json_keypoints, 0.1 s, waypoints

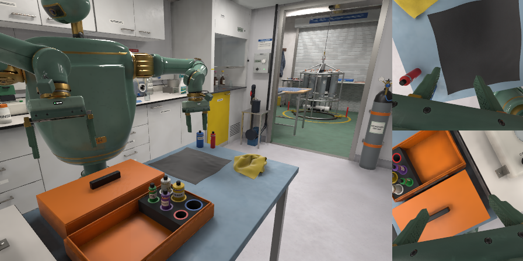R 428 -128 199, 33 0 -94, 0 -100 0, 110. L 290 373 129, 14 -2 -99, -17 -99 0, 62. Base. Camera 1013 -168 391, -77 57 -29, 59 80 0
{"right": {"points": [387.9, -127.5, 311.8, 427.7, -62.8, 198.4, 428.2, -192.8, 199.0]}, "left": {"points": [273.7, 375.3, 247.4, 283.1, 332.1, 128.5, 296.7, 413.4, 128.6]}, "base": [0.0, 0.0, 0.000]}

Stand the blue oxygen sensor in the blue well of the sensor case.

{"right": {"points": [388.7, -127.1, 312.1, 428.0, -62.9, 198.3, 428.4, -192.9, 199.3]}, "left": {"points": [204.3, 453.7, 246.6, 210.2, 411.5, 127.0, 223.4, 492.9, 127.4]}, "base": [0.0, 0.1, 0.001]}
